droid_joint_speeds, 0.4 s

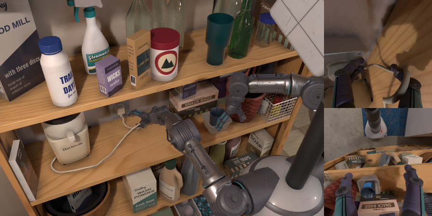R joints 155 -2 52 84 -18 -79 -37, 275 19 184, 0 0 -100, 0 100 0, 83, tips 0 -50 96, 8 49 97, -8 49 97. L joints 112 8 13 54 88 36 -82, 570 281 39, 67 49 -55, -45 -32 -83, 44, tips 0 27 96, 8 -28 97, -8 -29 97. Torso joints 506. Camera -321 538 927, 69 -30 -67, -39 -92 0

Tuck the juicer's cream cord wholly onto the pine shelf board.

[0.02, 0.01, 0.00, 0.03, 0.00, 0.01, 0.01, 0.00, 0.000, 0.000, 0.000, 0.000, 0.000, 0.000, 0.000, 0.000, 0.000, 0.67, 0.01, 0.00, 0.96, 0.13, 0.08, 0.16, 0.34, 0.000, 0.010, -0.002, 0.000, 0.000, 0.000, 0.000, 0.009, 0.002, 0.001]
